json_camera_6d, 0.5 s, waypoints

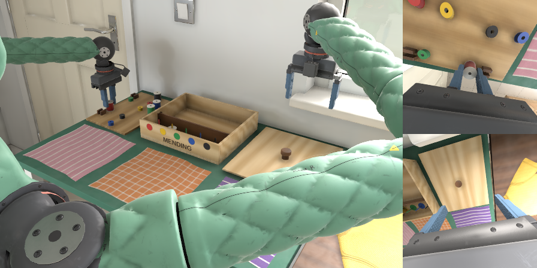R 294 -96 1055, 0 87 50, 84 27 -47, 110. L -351 -122 1483, 0 87 50, -54 42 -73, 28. Base. Camera 671, 0 -87 -50
{"right": {"position": [0.294, -0.096, 1.055], "rotation": [0.543, -0.414, 0.730, 0.839, 0.273, -0.470], "gripper": 0.110}, "left": {"position": [-0.351, -0.122, 1.483], "rotation": [0.839, 0.270, -0.473, -0.545, 0.417, -0.728], "gripper": 0.028}, "base": [0.000, 0.000, 0.000]}

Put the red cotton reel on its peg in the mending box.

{"right": {"position": [0.294, -0.096, 1.055], "rotation": [0.543, -0.414, 0.730, 0.839, 0.273, -0.470], "gripper": 0.110}, "left": {"position": [-0.346, -0.185, 1.444], "rotation": [0.839, 0.270, -0.473, -0.545, 0.417, -0.728], "gripper": 0.022}, "base": [0.000, 0.000, 0.000]}
